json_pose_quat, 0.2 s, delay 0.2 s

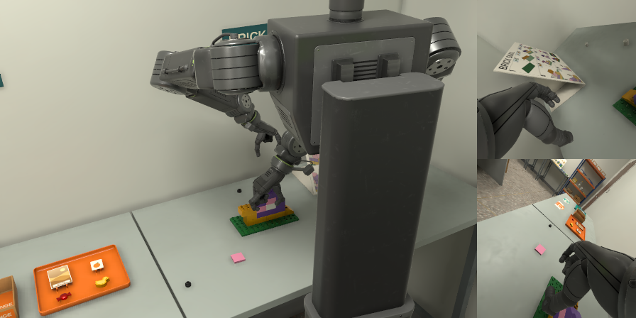R 251 97 109, 0 0 -100, -19 98 0, 31, tips 13 9 91, 13 69 91, 5 37 63, -8 34 56, -18 33 51. L 502 17 154, 0 0 -100, -15 99 0, 54, tips 12 -5 104, 20 -73 106, 5 -72 105, -9 -34 55, -18 -33 50. Base. Camera -761 405 817, 86 -20 -46, -24 -97 -3
{"right": {"position": [0.251, 0.097, 0.109], "rotation": [0.002, 0.097, -0.995, 0.002], "gripper": 0.031, "thumb": [0.013, 0.009, 0.091], "index": [0.013, 0.069, 0.091], "middle": [0.005, 0.037, 0.063], "ring": [-0.008, 0.034, 0.056], "little": [-0.018, 0.033, 0.051]}, "left": {"position": [0.502, 0.017, 0.154], "rotation": [0.001, -0.076, 0.997, 0.000], "gripper": 0.054, "thumb": [0.012, -0.005, 0.104], "index": [0.020, -0.073, 0.106], "middle": [0.005, -0.072, 0.105], "ring": [-0.009, -0.034, 0.055], "little": [-0.018, -0.033, 0.050]}, "base": [0.000, 0.000, 0.000]}

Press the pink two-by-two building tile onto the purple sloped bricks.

{"right": {"position": [0.206, 0.179, 0.058], "rotation": [-0.001, 0.091, -0.996, 0.000]}, "left": {"position": [0.502, 0.018, 0.153], "rotation": [0.003, -0.078, 0.997, 0.000], "gripper": 0.055, "thumb": [0.012, -0.006, 0.105], "middle": [0.005, -0.073, 0.105], "little": [-0.018, -0.033, 0.049]}}
